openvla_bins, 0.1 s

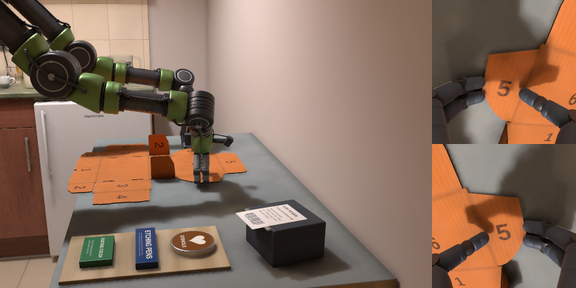R -37 94 1283, 1 92 40, -1 40 -92, 46, tips 0 -29 129, 12 34 132, -12 34 132. L -82 20 1545, 5 99 15, 32 12 -94, 45, tips 0 29 130, 12 -33 132, -12 -34 132. Base. Camera 444, 0 -96 -27

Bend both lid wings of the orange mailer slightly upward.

128 122 128 128 128 128 61 128 128 128 128 128 128 128 128 128 128 123 125 128 128 128 62 128 128 128 128 128 128 128 128 128 128 128 128
